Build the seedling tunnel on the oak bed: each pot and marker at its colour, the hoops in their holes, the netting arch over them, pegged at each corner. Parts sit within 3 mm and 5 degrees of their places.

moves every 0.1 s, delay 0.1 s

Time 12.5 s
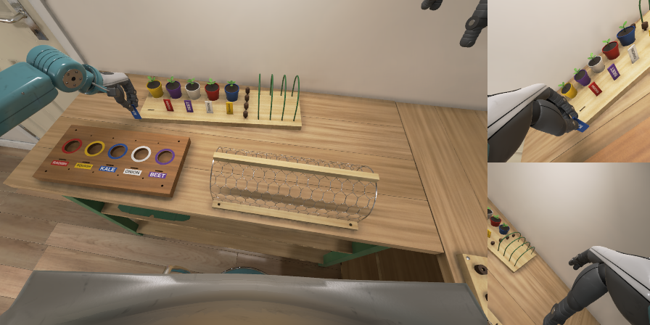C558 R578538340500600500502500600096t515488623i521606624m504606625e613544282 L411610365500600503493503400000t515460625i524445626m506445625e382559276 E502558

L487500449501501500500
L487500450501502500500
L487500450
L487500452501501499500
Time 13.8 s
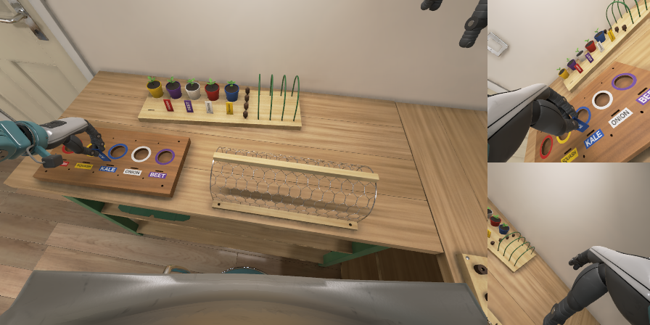C558 R578539340500600500502500600096t515488623i521606624m504606625e613544282 L402610326501600506490506401000t515460625i524445626m506445625e364538240 E502558

L501511496497506500500
L500510497
L499506500
L500503501
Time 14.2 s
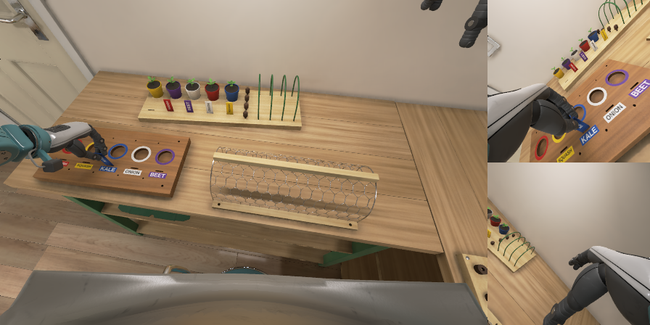C558 R578539340500600500502500600096t515488623i521606624m504606625e613544282 L402613325501600504484504401000t515460625i524445626m506445625e364539241 E502558

L500503501
L500504501
L500505500
hold
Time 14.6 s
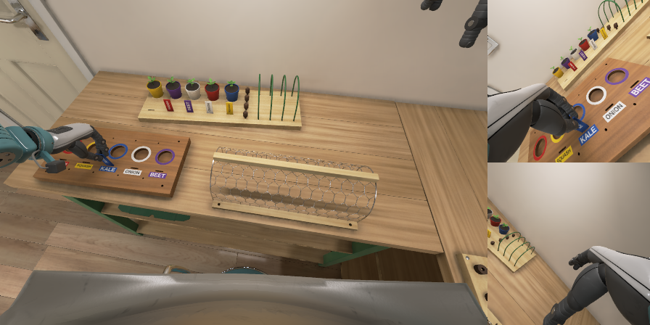C558 R578539340500600500502500600096t515488623i521606624m504606625e613544282 L402615326501600504484504401000t515460625i524445626m506445625e364540241 E502558

hold
hold
L500503500
L500505500
L500505500
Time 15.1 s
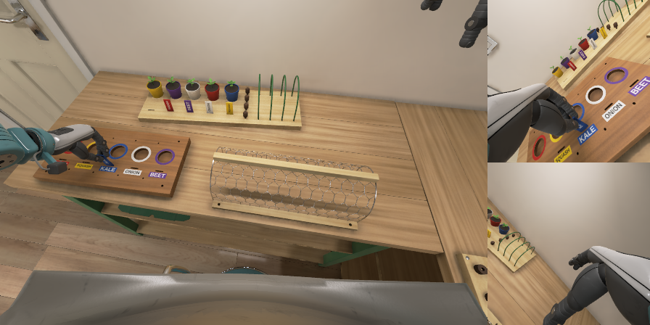C558 R578539340500600500502500600096t515488623i521606624m504606625e613544282 L402616325501600504484504401000t515460625i524445626m506445625e364540242 E502558

L500504500
L500503500
hold
hold
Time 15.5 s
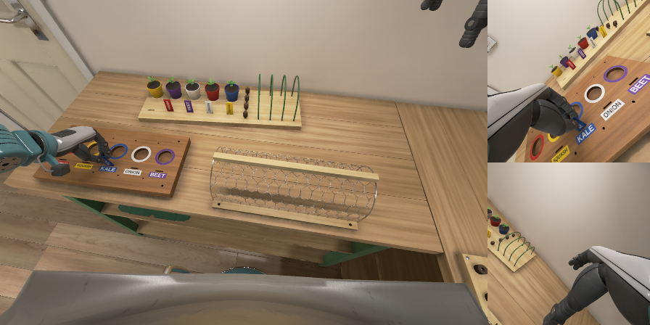C558 R578539340500600500502500600096t515488623i521606624m504606625e613544282 L402618326501600504484504401000t515460625i524445626m506445625e364541242 E502558

Lt500498499i500501499m500501499
Lt501500500i500500501m500500501
Lt500501500i500499500m500499500
Lt500502500i500498500m500498500
Lt500502500i500498499m500497499
Lt500503500i500497500m500497500
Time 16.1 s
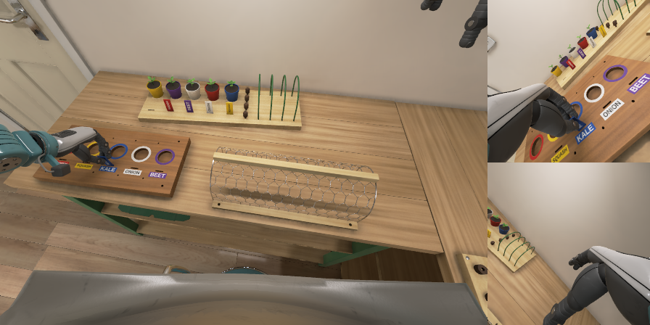C558 R578539340500600500502500600096t515488623i521606624m504606625e613544282 L402618325501600504484504401003t515461625i524443626m506444625e364541242 E502558

Lt500507500i500494500m500494500
Li500496500m500496500
hold
hold
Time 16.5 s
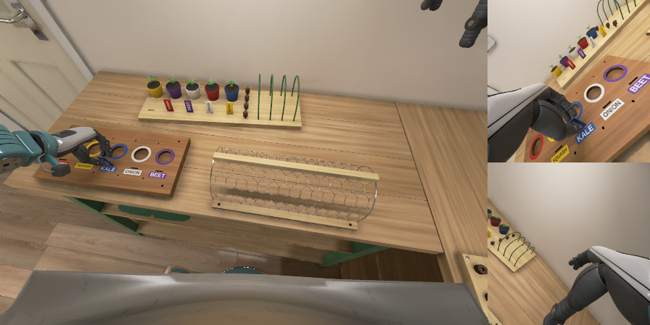C558 R578539340500600500502500600096t515488623i521606624m504606625e613544282 L402618325501600504484504401014t515467625i524438625m506438625e364541242 E502558

hold
hold
L500495500
L500486500
L503481504
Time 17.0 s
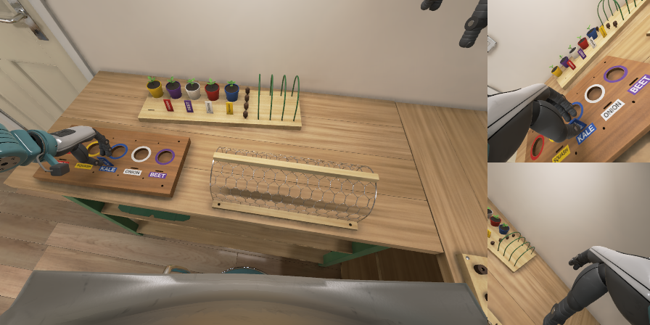C558 R578539340500600500502500600096t515488623i521606624m504606625e613544282 L402616325501600504484504401015t515468625i524438625m506438625e364541242 E502558

L507481512
L514487524499499500500
L520493537499498500500
L525498545499497500500e516533543
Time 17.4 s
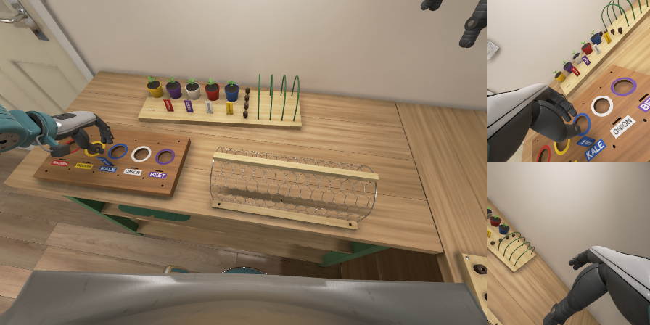C558 R578539340500600500502500600096t515488623i521606624m504606625e613544282 L407609335501600503486503401016t515469625i524438625m506438625e366547249 E502558

L527499548
L528499548500498501500
L527500548500497501500
L527500548499497500500
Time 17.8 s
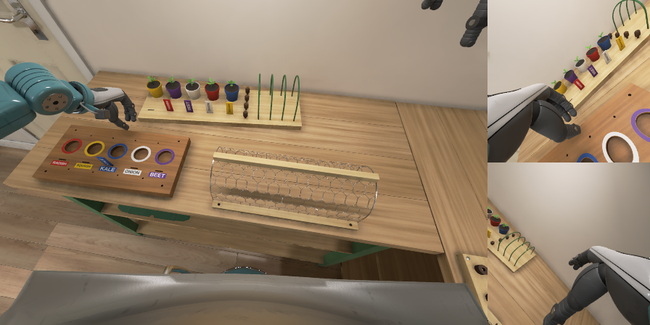C558 R578538340500600500502500600096t515488623i521606624m504606625e613543282 L417609353501600502489502401016t515469625i524438625m506438625e373556264 E502558

L527500548499498500500
L527500546500498500500
L525500544500498501500
L521500537500498501500
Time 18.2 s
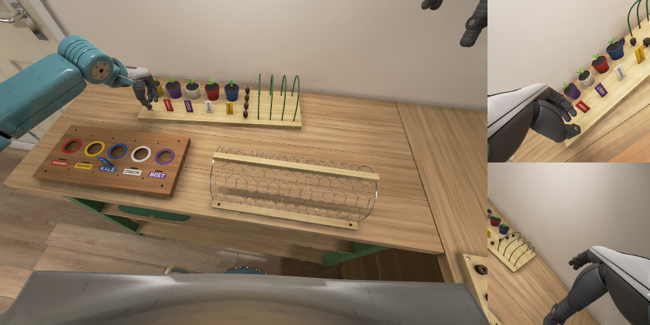C558 R578538340500600500502500600096t515488623i521606624m504606625e613543282 L428609373501600500492500400016t515469625i524438625m506438625e389562283 E502558

L514500527
L507501516501499500500
L502501506
hold
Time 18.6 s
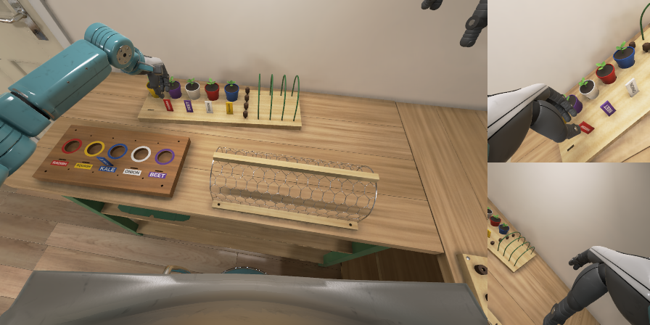C558 R578538340500600500502500600096t515488623i521606624m504606625e613543282 L434609383500600499494499400016t515469625i524438625m506438625e401561293 E502558

hold
L500500500
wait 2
L500506500
L500513501
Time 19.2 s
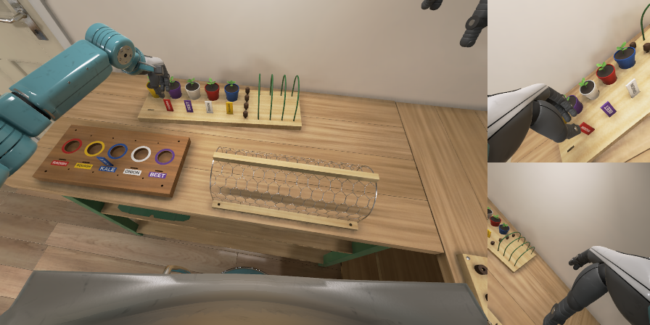C558 R578538340500600500502500600096t515488623i521606624m504606625e613543282 L434609383500600500494500400016t515469625i524438625m506438625e402562293 E502558

L500517501
L500517501
L500515500e502503499
L500512500e501501500
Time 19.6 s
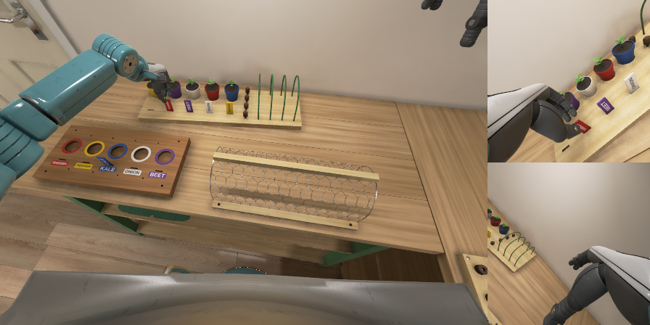C558 R578538340500600500502500600096t515488623i521606624m504606625e613543282 L434615383500600500494500400016t515469625i524438625m506438625e403564292 E502558

L500507500
hold
hold
hold
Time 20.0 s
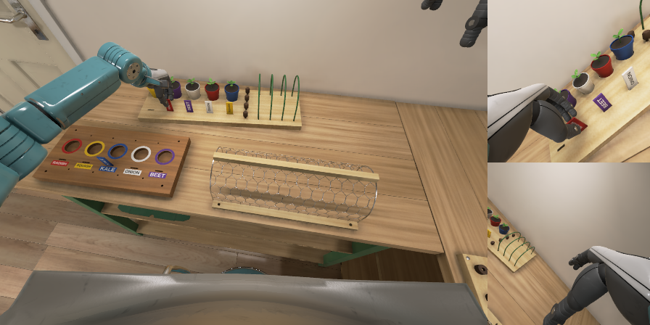C558 R578538340500600500502500600096t515488623i521606624m504606625e613543282 L434618383500600500494500400016t515469625i524438625m506438625e404564293 E502558

Lt500493500i500505500m500505500
hold
Li500505500m500505500
Lt500494500i500506500m500505500
Lt500494500i500506500m500505500
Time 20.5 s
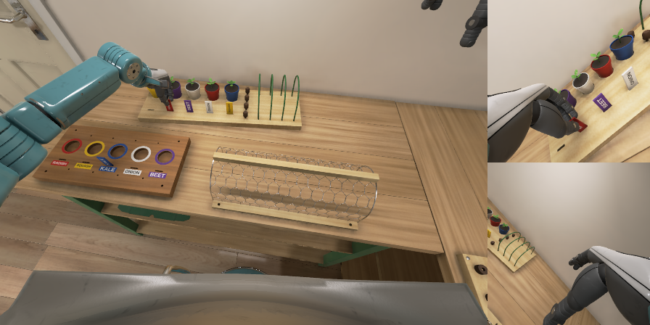C558 R578538340500600500502500600096t515488623i521606624m504606625e613543282 L434618383500600500494500400004t515462625i524443626m506443625e404564293 E502558

Li500506500m500505500
Lt500496498i499502499m500501499
Lt500494497i499502498m500501498
L499496500
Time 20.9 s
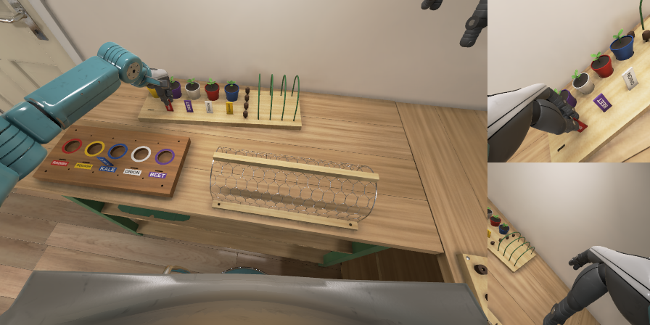C558 R578538340500600500502500600096t515488623i521606624m504606625e613543282 L434618383500600500494500400000t515461625i524447626m507446626e404564293 E502558

L500488500t501494498i500502499m500503499
L496483497
L490484492
L479489485501500500500
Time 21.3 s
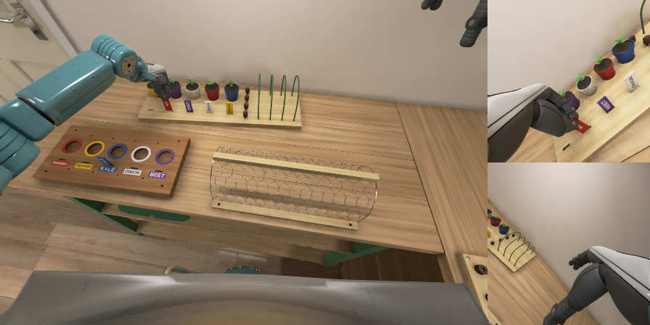C558 R578538340500600500502500600096t515488623i521606624m504606625e613543282 L433613382500600500494500400000t515460624i524447625m507445625e402563292 E502558

L469493476501501500500
L461496470
L458497468501501500500
L457499468
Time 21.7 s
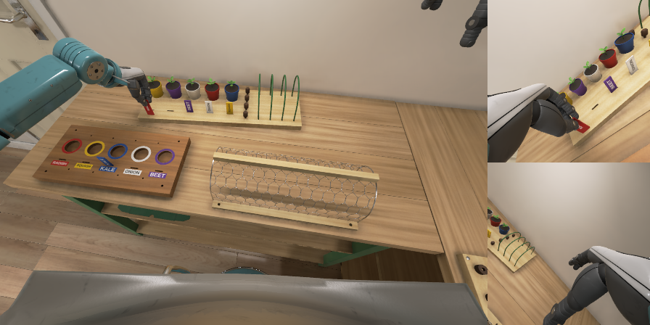C558 R578538340500600500502500600096t515488623i521606624m504606625e613543282 L417610370500600502493502400000t515460625i525447625m507445625e385561279 E502558

L457500468500501500500
L457500468500502500500
L457500468501502499500
L457499468
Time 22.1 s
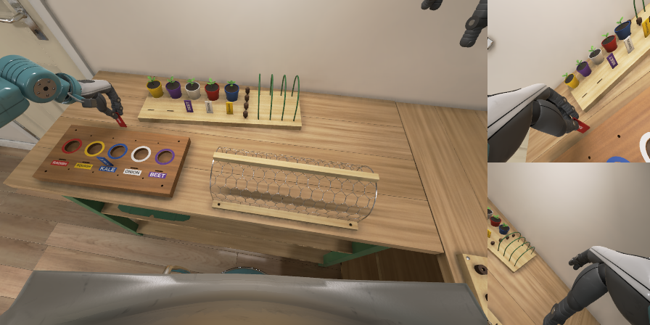C558 R578538340500600500502500600096t515488623i521606624m504606625e613543282 L401610358500600503491503400000t515460625i525447625m507445626e375557267 E502558

L457500467501501500500
L457500468
L458500468500501500500
L459500469500501500500
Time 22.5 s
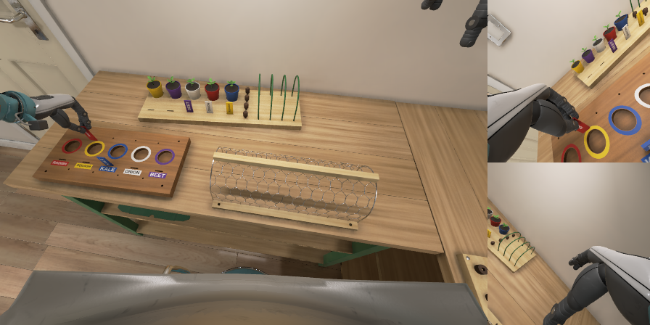C558 R578538340500600500502500600096t515488623i521606624m504606625e613543282 L382610344500600505490505401000t515460625i525447625m507445626e366548251 E502558

L460500470501501500500
L466500475
L477500482
L487500490
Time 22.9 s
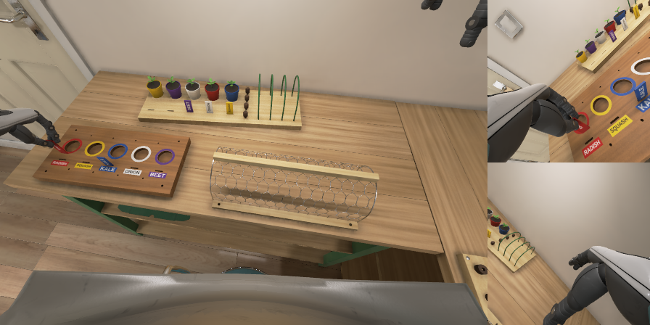C558 R578538340500600500502500600096t515488623i521606624m504606625e613543282 L367610332500600506488506401000t515460625i525447625m507445626e364537240 E502558

hold
hold
hold
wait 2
L500505498502499500500
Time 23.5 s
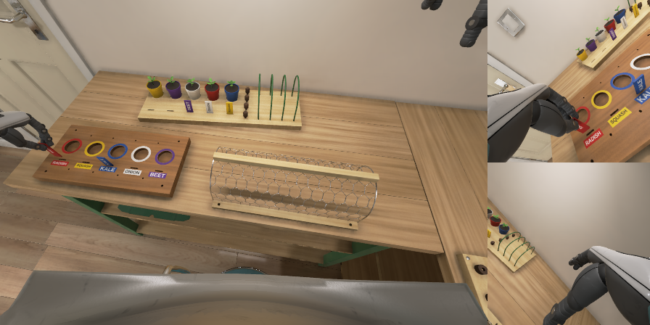C558 R578538340500600500502500600096t515488623i521606624m504606625e613543282 L365610331500600505488505401000t515460625i525447625m507445626e363535238 E502558

L500510495503497499500
L500509496
L500505500501499500500
L500503502
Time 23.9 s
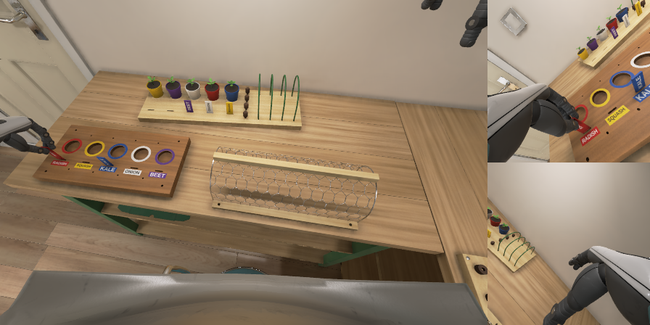C558 R578538340500600500502500600096t515488623i521606624m504606625e613543282 L365613330501600508491508401000t515460625i525447625m507445626e363535238 E502558

L499503502
L499504501
L500505500
hold
